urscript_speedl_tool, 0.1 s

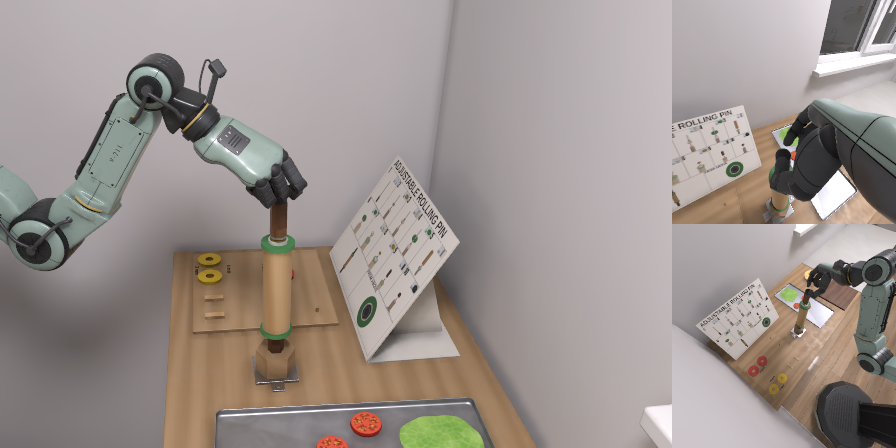R -66 473 1011, 32 85 42, 80 0 -61, 12, tips 22 33 129, 24 76 131, 8 53 82, -13 49 72. Camera 1643, 3 46 89, 100 -6 0

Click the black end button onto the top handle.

speedl(in_tool([-0.031, -0.006, -0.098, 0.00, 0.30, 0.00]), a=5)
rq_move(218)
set_thumb([0.000, -0.030, 0.005])
set_index([-0.005, 0.028, 0.000])
set_middle([0.000, 0.000, 0.017])
set_ring([0.000, -0.005, 0.017])
